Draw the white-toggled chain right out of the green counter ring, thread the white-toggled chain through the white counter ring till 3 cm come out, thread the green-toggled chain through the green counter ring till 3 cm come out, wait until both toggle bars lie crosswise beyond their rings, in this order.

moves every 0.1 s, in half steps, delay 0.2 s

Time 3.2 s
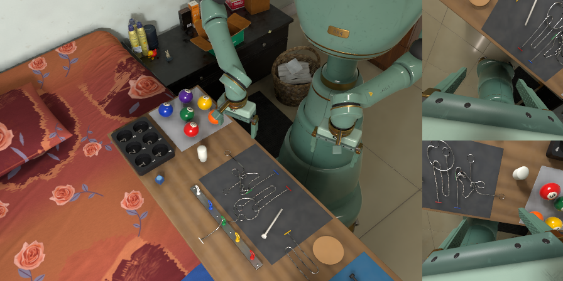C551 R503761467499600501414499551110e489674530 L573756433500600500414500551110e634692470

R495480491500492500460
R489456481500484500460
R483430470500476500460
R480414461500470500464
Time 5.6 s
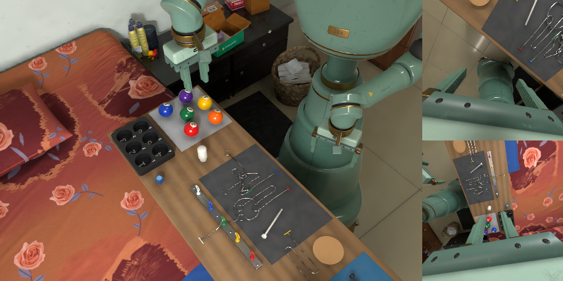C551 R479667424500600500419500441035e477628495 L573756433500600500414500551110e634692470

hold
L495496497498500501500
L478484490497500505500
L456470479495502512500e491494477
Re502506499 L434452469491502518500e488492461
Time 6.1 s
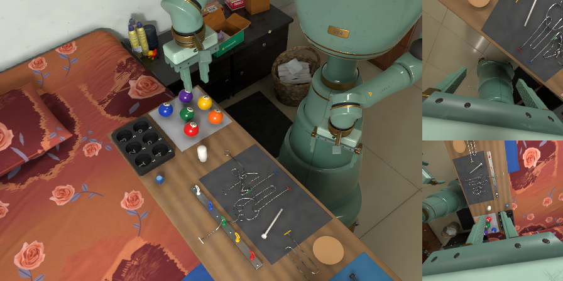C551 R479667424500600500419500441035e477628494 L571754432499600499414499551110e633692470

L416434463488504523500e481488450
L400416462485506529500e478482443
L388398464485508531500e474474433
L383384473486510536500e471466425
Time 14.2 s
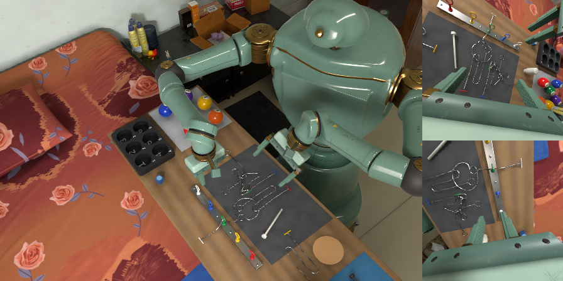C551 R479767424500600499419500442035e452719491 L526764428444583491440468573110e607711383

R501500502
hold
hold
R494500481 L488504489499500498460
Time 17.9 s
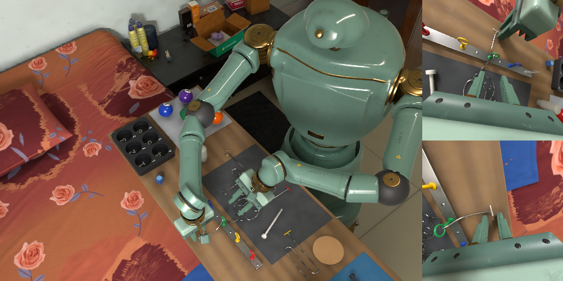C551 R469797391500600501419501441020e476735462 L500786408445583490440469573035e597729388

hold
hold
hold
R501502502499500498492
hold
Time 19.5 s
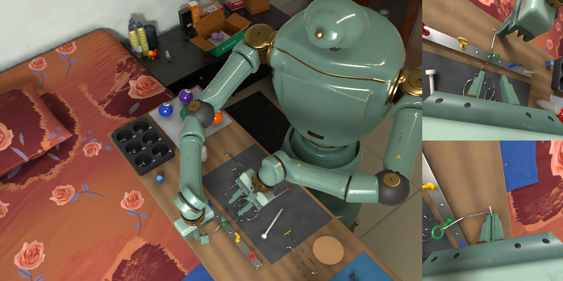C551 R469797391499600500419500441001e475735462 L500786408445583490440469573035e597729388

R503478500498474494500
R504482502498466494500
R504484502498464494500 L500500500
R506486500498464494500 L499500498
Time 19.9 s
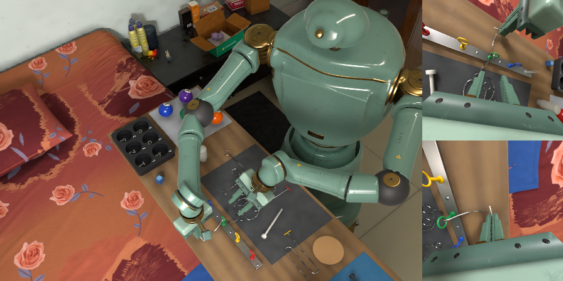C551 R469793391503600500431502427001e474734463 L500786408445583490440469574035e597729388

R507488502496464493500 L497500497
R508490504496464493500 L497500497
R508490504495464494500 L496500498
R511492504495464494500 L496500498
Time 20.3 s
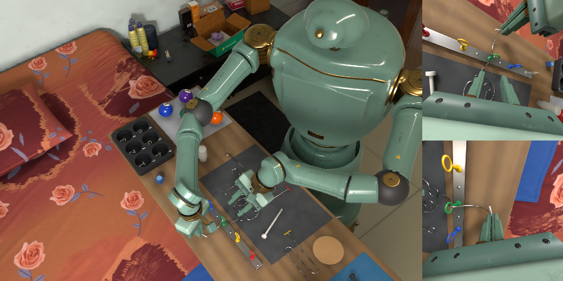C551 R471790391509600499454503411001e474734463 L499786408445583490440469574035e597729388

R511494504495464494500 L497500497
R511494504495464494500 L497500497
R512496505493464495500 L497500497
R512496505493466495500 L497502497
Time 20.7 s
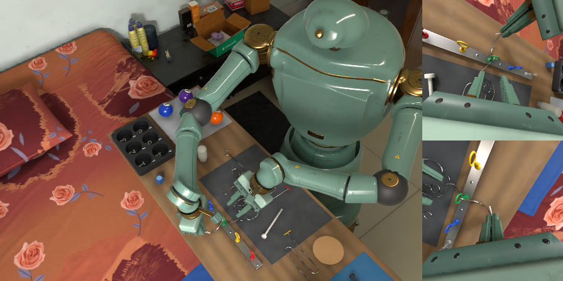C551 R473789391514599499481501402001e473735464 L498787407445583490440469573035e596729388

R514496504493466495500 L496502495
R514498504493464495500 L496500495
R515498506492464494500e497502505 L497500497
R515498506492466494500e495502507 L496500498
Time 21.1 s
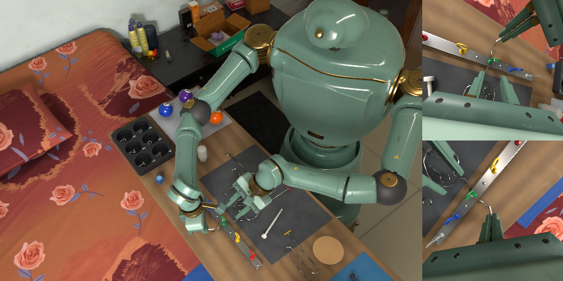C551 R476789392518598498508496400001e472737465 L497787406445583490440469574035e596730389

R512498505492466494500 L496500498
R512500505492466494500 L497500497
R514498504490464495500 L497500497
R512498505490468495500 L497500497
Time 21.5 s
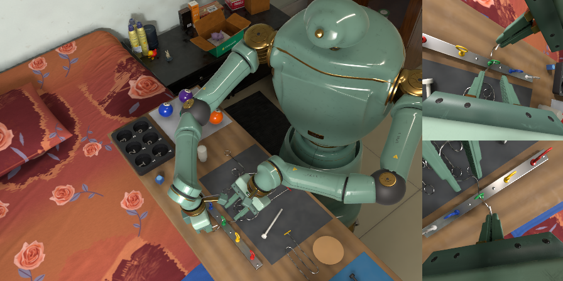C551 R479789393524597497537489408001e472738467 L496788405445583490440469574035e595730389

R510500505490474495500 L497500497
R510500505495480497500 L497500497
R511498507496488498500 L499500498
R511498507 L500500500
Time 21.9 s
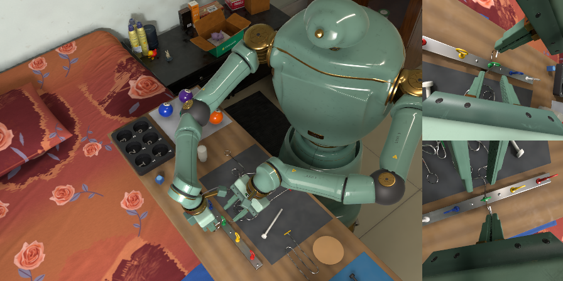C551 R481789394527596497552483416001e471740468 L496788404445583490440469573035e595730389

hold
hold
hold
hold
hold
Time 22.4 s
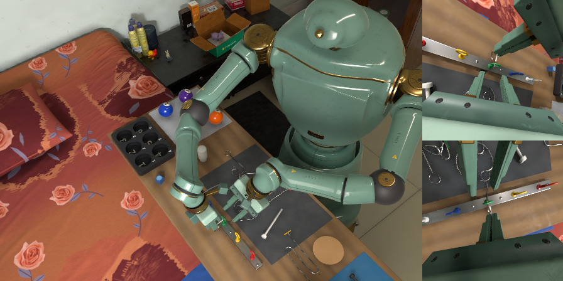C551 R482789395528596496553482417001e471740469 L496788404445583490440469574035e595730389

R504498502 L495498497500500500491
R507496505 L489498491
R509496508 L491498492
R513494510 L492500494
R513494510 L493500495
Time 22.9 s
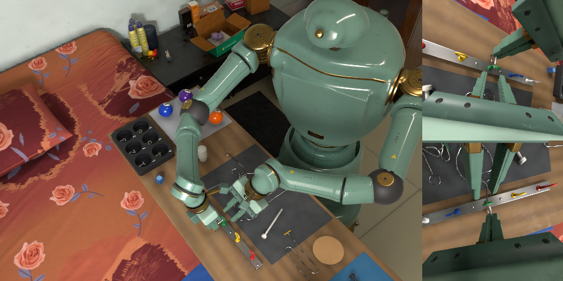C551 R483788395527596496553482417001e470741470 L494788402445583490440469574026e593730390

R511496509 L496498498
R508496506 L499498498
R505496503
hold
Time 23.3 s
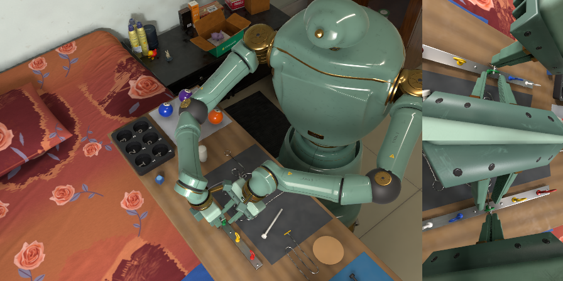C551 R486788397527596496553482417001e469741471 L493788402445583490440469573026e593731390

R501498502500498500500
hold
hold
hold
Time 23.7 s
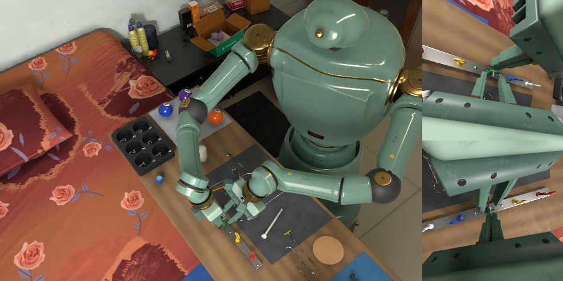C551 R486787397528596497554482418001e469741471 L493788402445583490440469573026e593731390

L503498503500500500486
L503498503500500500474
hold
hold
hold
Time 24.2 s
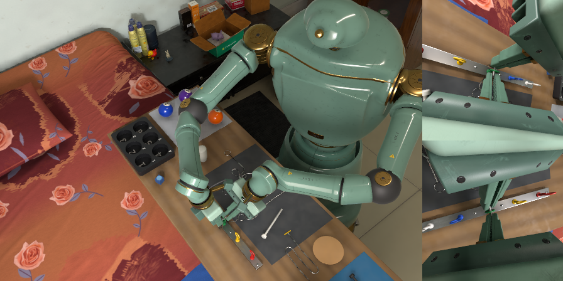C551 R486787397528596497554482418001e469741471 L493788402445583490440469573001e593731390

R501500502500500500534
hold
hold
hold
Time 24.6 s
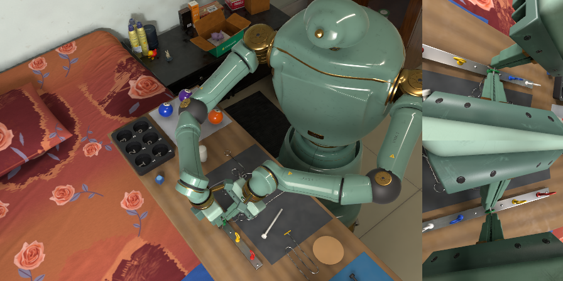C551 R486788397528596497554482418001e469741471 L493788402445583490440469573001e593731390

hold
hold
R500498500 L503498500
R497496500 L507496505
R493494498 L512494508
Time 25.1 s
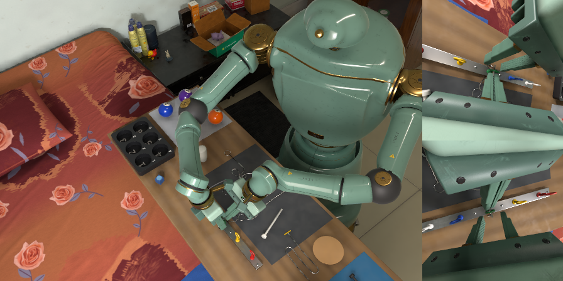C551 R486788397528596497554482418035e469741471 L493788402445583490440469573001e593730390

R487494500 L519494513
R483494504 L521494516e513490491
R479494510 L521494522
R477494517 L516494525
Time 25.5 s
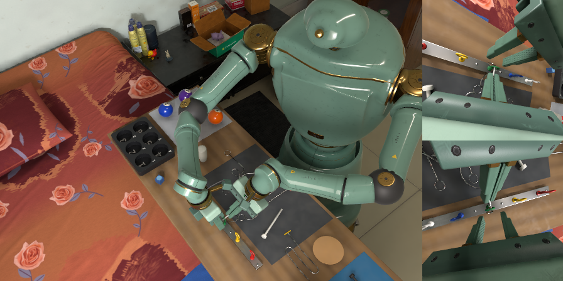C551 R484787397528596497554482418035e469740471 L496787404445583490440469573001e595729389

R477494522 L507494539
R474496528 L500494552
R470496533 L490496556
R469496537 L481496555
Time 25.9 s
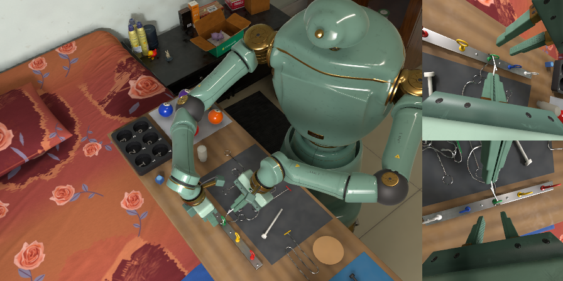C551 R479786401528596496554482418035e465740476 L499786411445583490440469573001e594729389

R470496539 L476498555
R471498540 L472498550
R472498542 L469500547
R475498542 L465500545
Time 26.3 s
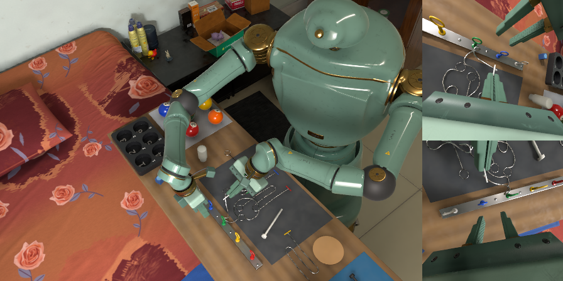C551 R472785409527596496554482418035e460741484 L494785423445583490440469573001e586729394

R475500542 L460500542
R475502542 L459502538
R480502538 L461504525e466500531
R485502531 L466502513
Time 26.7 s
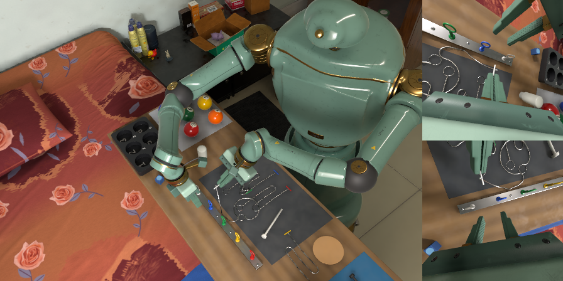C551 R466785418527596496554482418035e456741493 L486786432445583490440469573001e577730402

R491504523 L474502504
R494506515 L482502497
L490500498
R500500503
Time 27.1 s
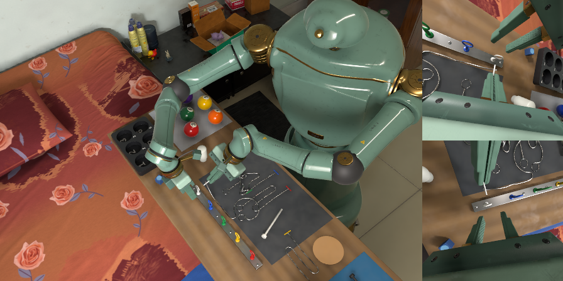C551 R463787425528596497554482418035e454741498 L478787434445583490440469574001e572731406

hold
hold
hold
R508500504500500500491 L497500497
R516502507 L492500494
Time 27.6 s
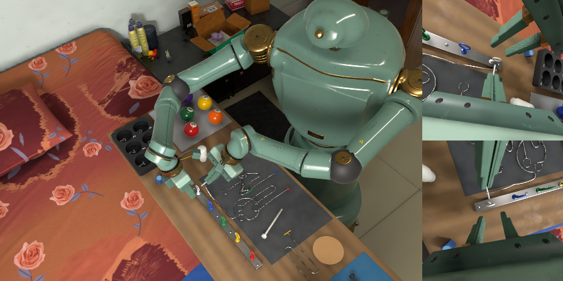C551 R463787425528596497554482418035e454741498 L478787434445583490440469574001e572731406

R515504508 L488500492
R511502507 L485502489
R508500504 L487502490
R507500502 L489502493
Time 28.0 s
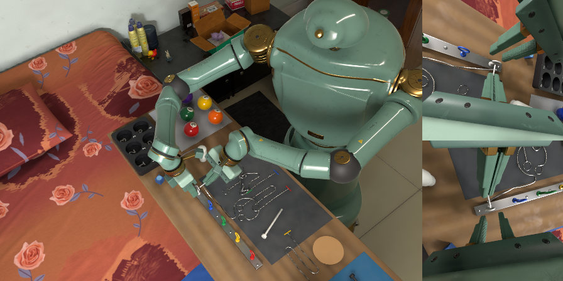C551 R465788426528596497554482418026e454742500 L476787432445583490440469574001e571731408

R504500502 L490500495
L493500495
hold
R501498502
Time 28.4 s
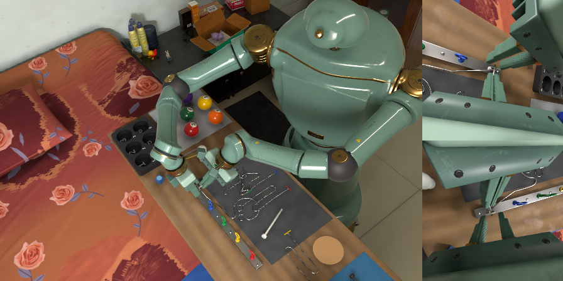C551 R466788426528596497554482418026e454742500 L473788431445583490440469574001e570732409

hold
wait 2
R500500500500500500486
R500500497500500500474
R502500499
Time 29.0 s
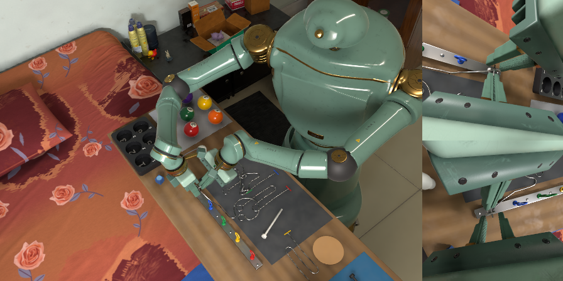C551 R466788426528596497554482418021e454742500 L473788430445583490440469574001e570732409

hold
hold
L501498502500500500534
hold
hold
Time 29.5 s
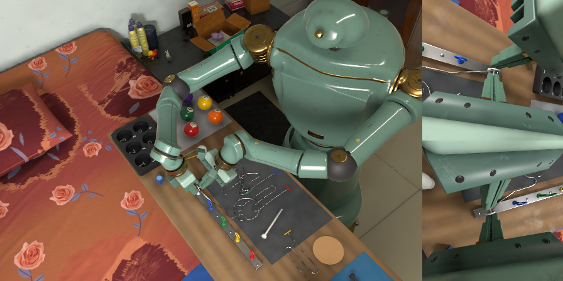C551 R467788426528596497554482418001e454742500 L473788430445583490440469574004e570732409

L500498500
R500498500 L503496500
R495500497 L514486507500500497500
R491502492 L530474514500502494500
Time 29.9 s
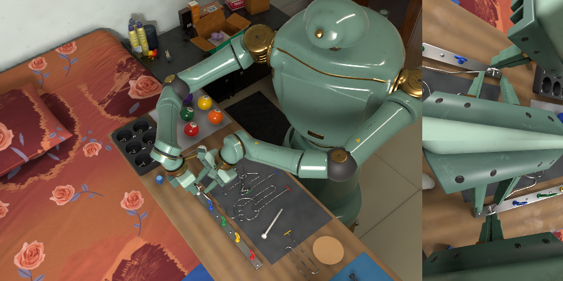C551 R466788426528596497554482418001e454742500 L473788431445583490440469574035e570732409

R485502489 L551462517500504484500
R480502486501504502500 L571458516501506473500
R474500485504516505500 L583464511503506469500e516444476
R473498486507528505500 L589474506503506466500
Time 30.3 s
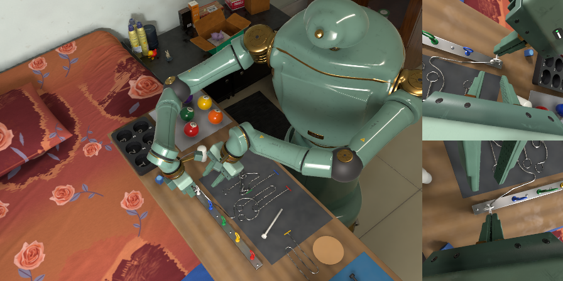C551 R463789424528596497553482417001e455742497 L484781433454588491439475575035e573725404

R474496488510532505500 L591486499503506466500
R475498489510534505500 L588500496504506465500
R479500491508534506500 L579516494504506465500
R482498491508534506500 L566526494504508468500
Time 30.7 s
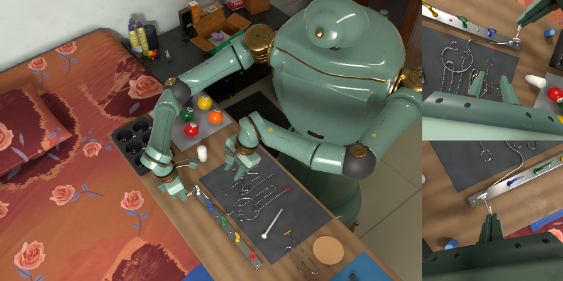C551 R457789421524597497533490406001e455740493 L503777433476597495438488577035e578716399

R485500494508536506500 L547532494505506472500
R486502496508536506500 L530538495505504475500
R486502496508534506500 L516536497503504485500
R490504498508534506500 L507528499501502492500
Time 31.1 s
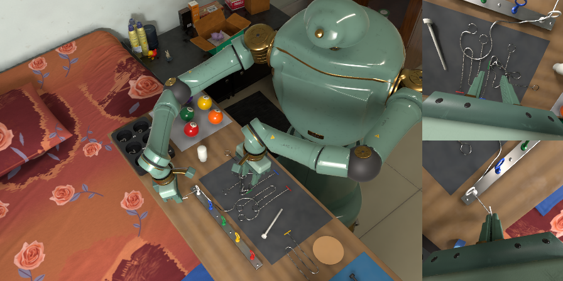C551 R453789419518598498507496400001e455738492 L513784432496600499440499580035e578717399

R494504500505534506500 L506514500
R496504501505534506500
R497506503505534506500
R500506503505534506500
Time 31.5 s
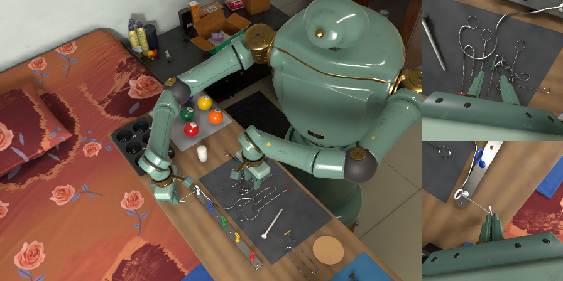C551 R452790419513599499480501402001e455737491 L515788432500600499441501580035e578719399

R500506506505536506500
R502506506504536505500
R505506506504534505500
R506508508505534506500
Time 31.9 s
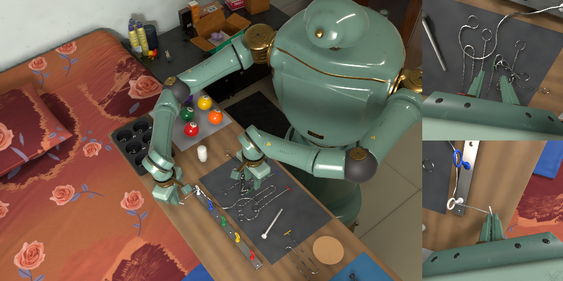C551 R451792420509600499454503411001e455737492 L515788432500600499441501580035e578719399

R508508509504536507500
R510506512502536506500
R512506514502534506500
R513506512502532506500
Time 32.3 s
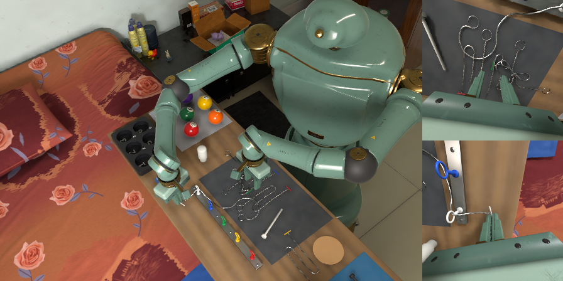C551 R453794422503600500432502427001e454737494 L515788432500600499441501580035e578719399

R514506514501526504500 L500500500
R514506514500516503500
R513506512500508500500
R511504509500502500518
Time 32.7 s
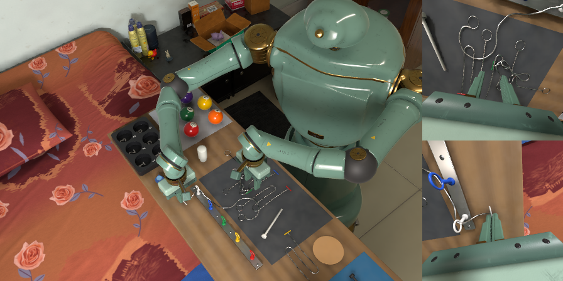C551 R456796424500600500419500441001e453737496 L514788432500600499441501580035e578719399

R506500508
R503498503
hold
hold
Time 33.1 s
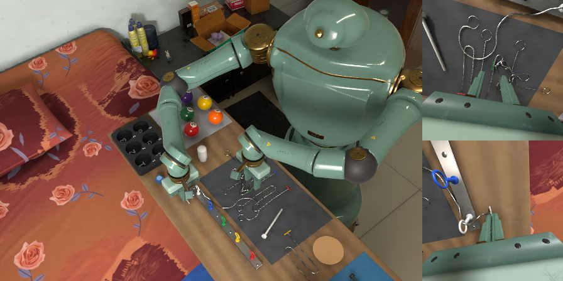C551 R457796426500600500418500442002e453737498 L514788432500600499441501580035e578719399

hold
R500496500
R500486500
R501472502
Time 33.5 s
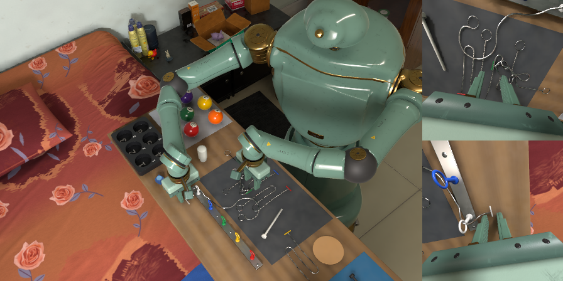C551 R457796426500600500419500442019e453737498 L514788432500600499441501580035e578719399

R501456502
R501444502
R501438502
R501442502
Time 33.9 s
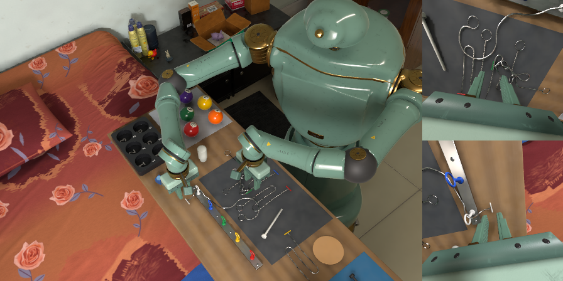C551 R457787426500600500418499442019e452732498 L514788432500600499441501580035e578719399

R500452500
R500466500
R501482502
hold
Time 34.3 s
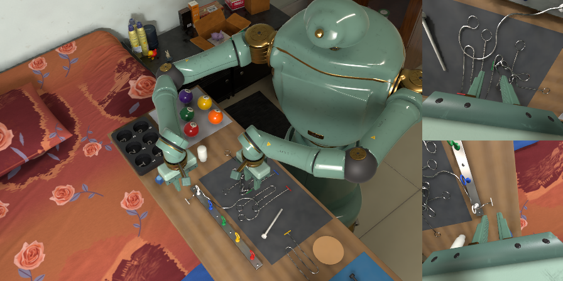C551 R457777426500600500418499442019e451727497 L514788432500600499441501580035e578719399

hold
R500498500
L503500500500500500465
L514512498
L525524495
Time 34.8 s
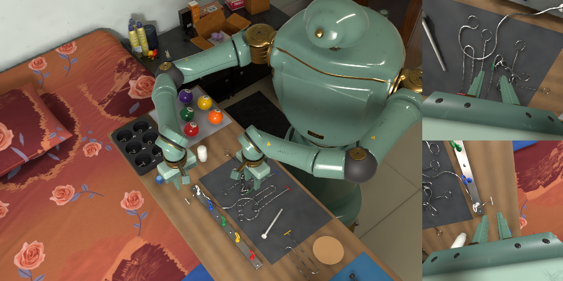C551 R457776426500600500418500442019e451727497 L514788432500600499441501580034e578719399

L522530495500498500500
L513530497
L504522499
L500514500
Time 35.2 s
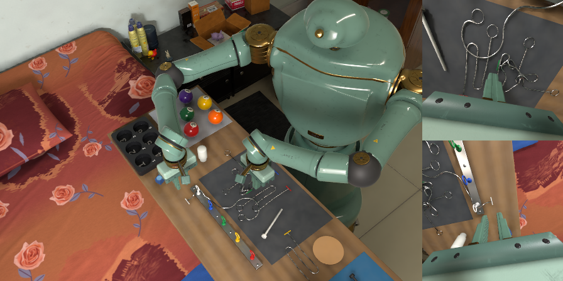C551 R457776425500600500418500442019e451727497 L518794431500600500440501580000e580723397

L498508504
L495502510498500501514
L493500511
L493500511500500500500
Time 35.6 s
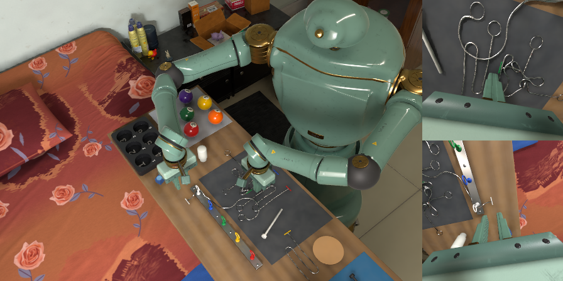C551 R457776426500600500418500442019e451727497 L518797431500600499440501580000e580724398

L495500507
hold
hold
hold
